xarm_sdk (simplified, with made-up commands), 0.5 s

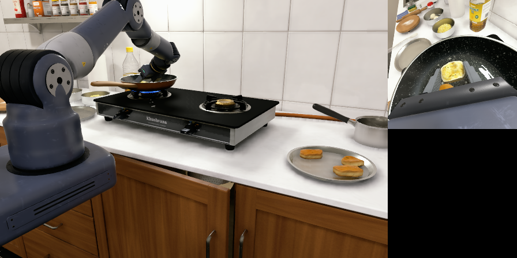R 701 360 1007, 7 80 -60, 100 -8 1, 54. Base. Camera -238 -602 1242, 76 56 -33, 58 -81 -1
arm.set_servo_cartesian([700.8, 360.4, 1006.6, 179.1, -53.2, 85.9])
arm.set_gripper_position(420)
base.move(0.0, 0.0, 0.0)

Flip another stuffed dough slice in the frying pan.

arm.set_servo_cartesian([701.2, 360.7, 1018.3, 178.6, -53.3, 86.5])
arm.set_gripper_position(416)
base.move(0.0, 0.1, 0.0)
